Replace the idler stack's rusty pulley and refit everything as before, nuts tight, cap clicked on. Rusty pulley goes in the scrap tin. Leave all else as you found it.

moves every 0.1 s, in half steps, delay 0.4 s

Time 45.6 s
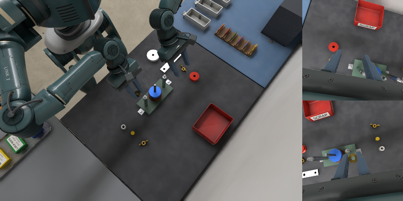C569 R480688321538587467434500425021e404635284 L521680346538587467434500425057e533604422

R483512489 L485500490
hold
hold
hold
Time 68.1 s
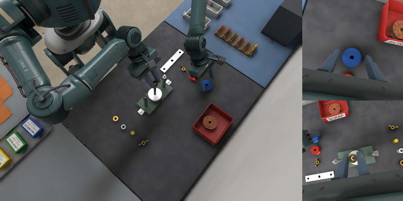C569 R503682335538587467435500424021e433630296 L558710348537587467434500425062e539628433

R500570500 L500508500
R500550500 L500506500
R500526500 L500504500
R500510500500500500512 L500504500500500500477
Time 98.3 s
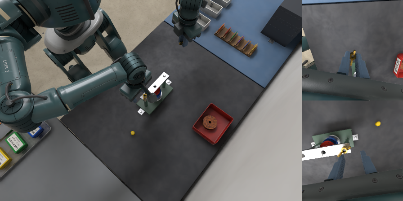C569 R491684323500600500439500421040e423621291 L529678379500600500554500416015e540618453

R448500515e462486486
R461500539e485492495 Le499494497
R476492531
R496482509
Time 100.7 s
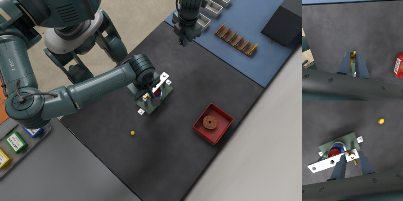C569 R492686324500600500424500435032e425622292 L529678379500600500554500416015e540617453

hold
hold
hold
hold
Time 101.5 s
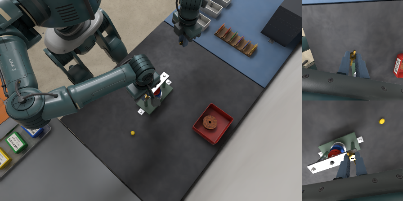C569 R492687324500600500424500436014e425622291 L529678379500600500554500416015e540617453

R500500500500568500500
R500500500499570502500
R500500500499570502500e500492500
R500500500500570500500
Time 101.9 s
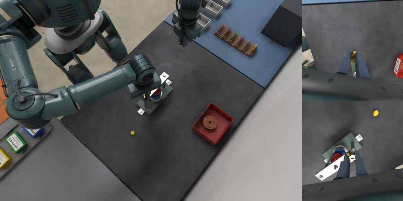C569 R492687324500600500403500475014e425622292 L529678379500600500554500416015e540617453

R500500500500560500500
R500500500500544500500
R500500500500490500500
hold
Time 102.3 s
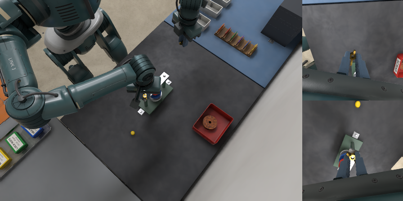C569 R492687324500600500402500518014e425621292 L529678379500600500554500416015e540617453

hold
hold
hold
R500500500500500500520
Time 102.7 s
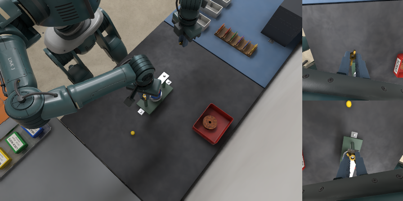C569 R492687324500600500403500524014e425621292 L529678379500600500554500416015e540617453

hold
R500498500
R500494500 L497500496
R500478500 L486500484
R499460497498496499500 L468500465
R493446483494482495500 L447500441
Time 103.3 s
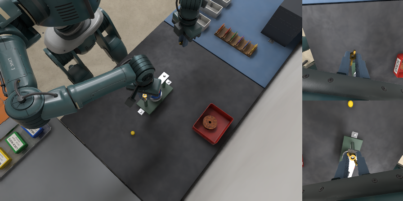C569 R492687324500600500403500524033e425621292 L529678379500600500554500416015e540617453

R485450466487464489494 L431502422
R473496440477440482500 L423512416
R466550419468420480493 L428520420
R460594409458410482500e407530468 L446520438
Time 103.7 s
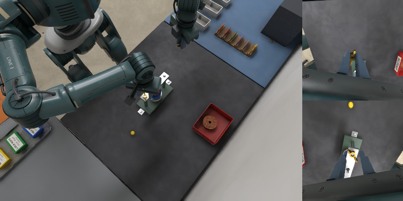C569 R492681324501600499402501521034e423617291 L524678374500600500554500416015e540616444

R461612407451410483500 L465514458e485498453
R466610423452422488500 L483506480e493494479
R474594443461440494500
R485566466477466498500
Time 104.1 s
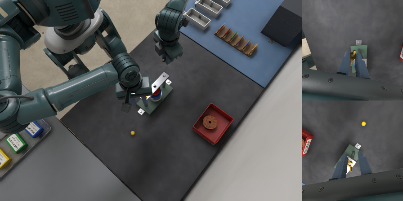C569 R486683310518597484405513472027e407619285 L509681357500600501554500416015e536618424

R494534484489488499500
R500512496496498498500
hold
hold
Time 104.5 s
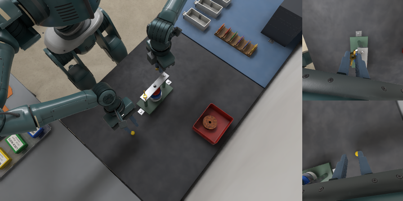C569 R479705295537588469433502426027e396627283 L506682353500600500554500416015e535617421

hold
R502510501 L510500489
R504520502 L517502479
R504524502 L519508474
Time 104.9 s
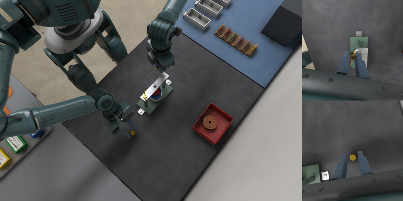C569 R479708294538587468435500424027e396628283 L506682353500600500554500416015e535617421

R502522501 L519512476
R500516500 L511514486
R500508500500500500481 L504514495
L500512500
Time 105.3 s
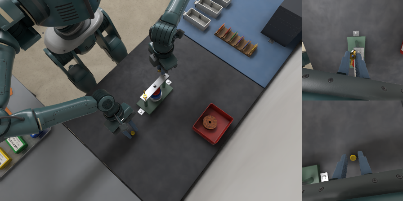C569 R479711294538587468435500424027e398630283 L509683349500600500554500416015e535618419

L500508500500506500500
L500506500500540500500
L500506500500572500500
L500506500500578500500
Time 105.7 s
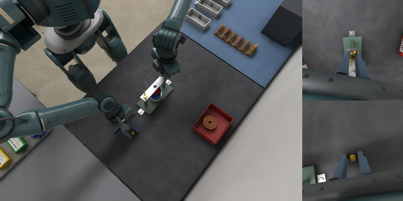C569 R480714294538587468435500424015e398632283 L510686347500600500554500416015e534619417

L500506500500568500500
L500506500500562500500
R500498500 L500506500500560500500
R496490500 L500506500500562500500
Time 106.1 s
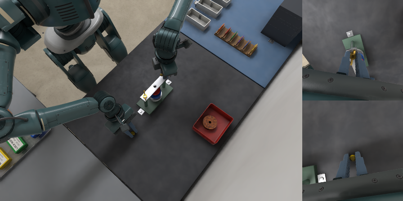C569 R479714294538587468435500424015e398632283 L510686348500600500517500401015e534620418

R490480502 L500506500500562500500
R488474503 L500506500500560500500
R487470505 L500506500500562500500
R480460504 L500506500498562499500
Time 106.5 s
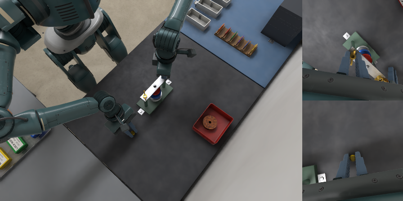C569 R479713295538587468435500424015e398631283 L510686348500600500472500404015e534621418

R474450507e472470498 L500506500498560499500e500498500
R470444507 L500506500500560500500
R471444508 L500506500500560500500
R479444506 L500506500500560500500
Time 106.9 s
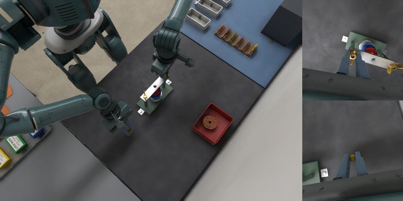C569 R476706295538586468435500424015e393628282 L510686348500600500433500426015e535622418

R489444504 L500506500500562500500
R495444502 L500506500500562500500
R496446500e491472505 L500506500501562498500
R497448501 L500506500501570498500
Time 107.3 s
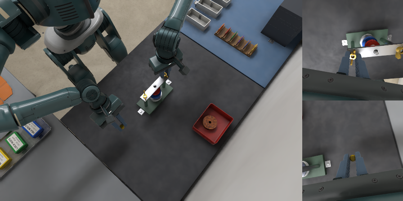C569 R470693297538586467435500424015e385622282 L510686348500600500408500461015e535621418

R500456500 L500506500500574500500
R501474498 L499500502500550500500
R501492498499500502500 L499496502500520500500
L499494502
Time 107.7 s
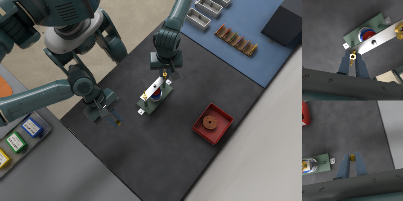C569 R469681298538586467435500424015e382617283 L511686348500600500400500507015e535622418

hold
hold
L499500502
hold
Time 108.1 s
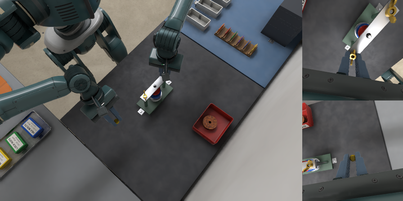C569 R469678297537587467435500424015e382615283 L511686348500600500404500529015e535622418

hold
hold
L500500500
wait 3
L500500500500500500525
L500498500
L499496502
hold
hold
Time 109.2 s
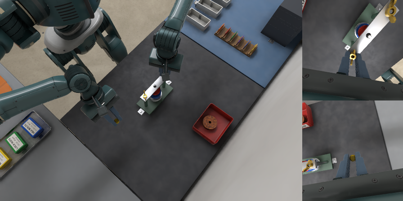C569 R469678297538587467435500424015e382615283 L511686348500600500404500529016e535622418

hold
hold
L500498500
L501496498
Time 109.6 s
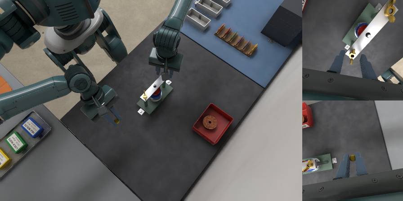C569 R469678297538587467435500424015e382615283 L510685348500600500404500529040e535622419

L506492496
L513490500
L529492519
L541498529
L547500508
L539502475
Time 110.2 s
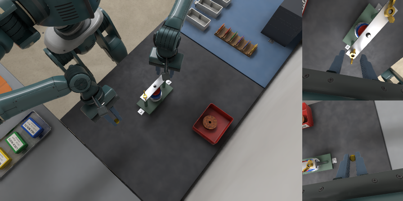C569 R469678297538587467435500424015e382615283 L511684348500600500404500529040e535621419

L515500447
L485500439
R500500500 L460500458
L450500489
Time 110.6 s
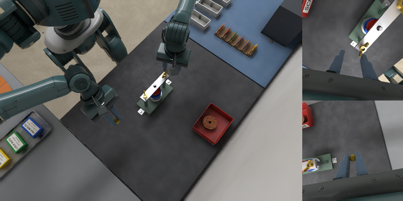C569 R469678298538587467435500424015e382615283 L520684350500600500404500529040e536622422

L464500529
L483500554
L514502558
L542502543
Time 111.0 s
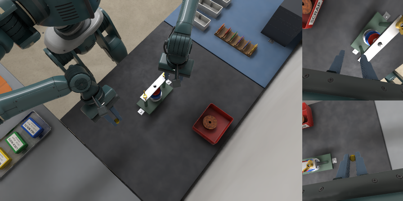C569 R469678297537587467435500424015e382615283 L516684341500600500404500529039e533622413

L549502504
L539500470
L511500445
L480500441
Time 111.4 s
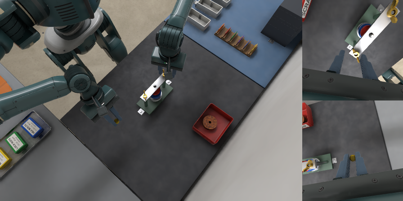C569 R469678297538587467435500424015e382615283 L515684350500600499404500529040e536622423

L458500464
L450502498
L465502534
L488500556
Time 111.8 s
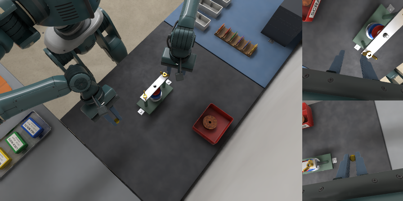C569 R469678298537587467435500424015e382615283 L519684342500600500404500529040e533622415

L522500555e520490554
L546502538
L548500497
L535500461
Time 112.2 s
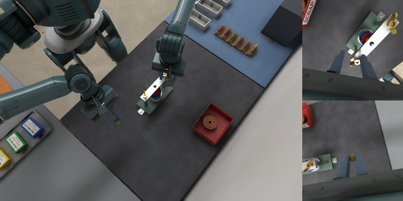C569 R469678297538587467435500424015e382615283 L512684345500600499404500529040e535622418

L506500443
L475500446
L455500469
L451502505
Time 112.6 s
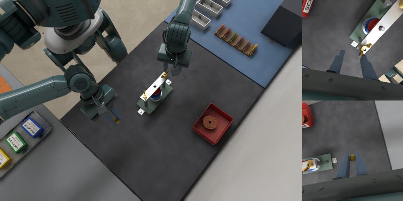C569 R469678298538587467435500424015e382616283 L520684349499600500404500529040e535622421

L469502541
L493502559
L527502553
L548500530
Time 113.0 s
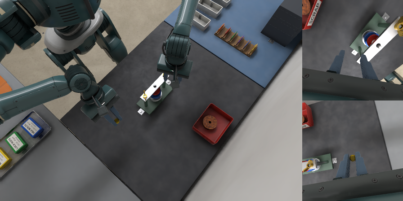C569 R469678297538587467435500424015e382616283 L515684341500600500404500529039e533622414

L546500491
L531500459
L498500445
L475498450
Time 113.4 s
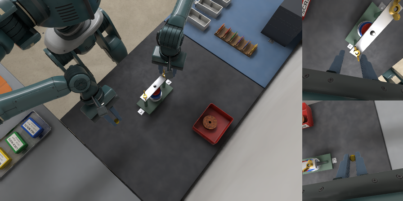C569 R469678298538587467435500424015e382616283 L516684351500600499404500529040e536622423

L481490471
L495484496
L495482511
L482486518
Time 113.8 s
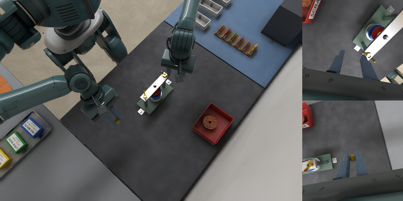C569 R469678298537587467435500424015e382616283 L519685343500600500404500529040e533622415

L469492527
L465498530
L477500520
hold
